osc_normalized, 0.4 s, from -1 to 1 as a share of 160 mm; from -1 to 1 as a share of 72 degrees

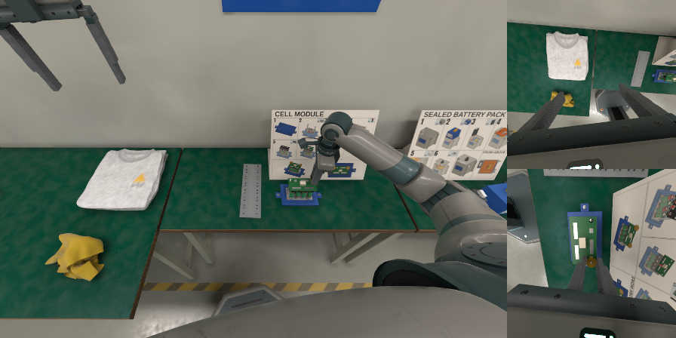R 505 -343 900, 0 0 -100, 93 -37 0, 22. L 637 258 1300, 0 0 -100, 0 -100 0, 128. Base. Camera 129 -17 1534, 59 -13 -79, -22 -98 0

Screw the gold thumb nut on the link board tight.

[0.001, 0.002, 0.000, 0.000, -0.001, -0.003, 0.40, 0.000, 0.000, 0.000, 0.000, 0.000, 0.000, -1.00, 0.000, 0.000, 0.000]
